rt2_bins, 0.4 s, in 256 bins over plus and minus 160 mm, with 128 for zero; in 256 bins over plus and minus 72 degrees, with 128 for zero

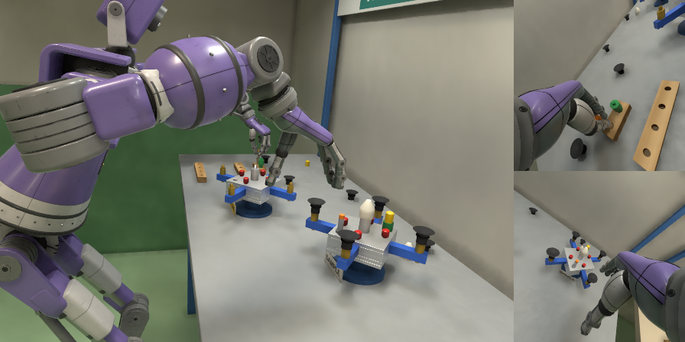R 433 -369 250, 0 0 -100, 100 0 0, 96, tips 15 -12 123, 21 106 124, 4 106 125, -13 107 122. L 555 462 73, 0 0 -100, -83 55 0, 2, tips 15 -38 124, 24 -54 126, 6 -56 126, -10 -40 64. Base. Camera 199 -972 468, 23 92 -31, 97 -22 6

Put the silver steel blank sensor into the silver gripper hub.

0 128 128 128 128 128 128 0 128 128 128 128 128 128 128 128 128 128 128 128 122 114 177 128 128 124 255 128 128 128 128 129 128 128 129 128 128 128 126 128 128 128
